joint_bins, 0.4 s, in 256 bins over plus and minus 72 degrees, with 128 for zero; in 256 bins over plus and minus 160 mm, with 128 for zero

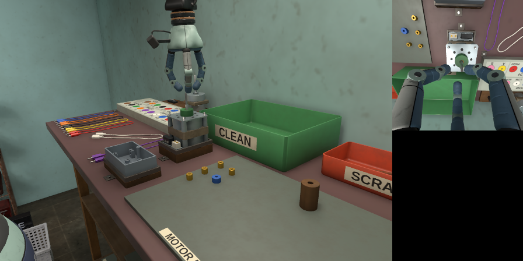R joints -19 25 91 -3 57 -40, 495 167 187, 1 -1 -100, 49 87 0, 32, tips 0 -24 147, 19 11 146, -22 13 147. Torso joints 288. Base. Camera 93 -427 300, 55 77 -31, 80 -59 -5

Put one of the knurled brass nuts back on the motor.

145 119 137 131 128 69 32 128 130 127 125 126 127 131 126 127 128 128 128 128
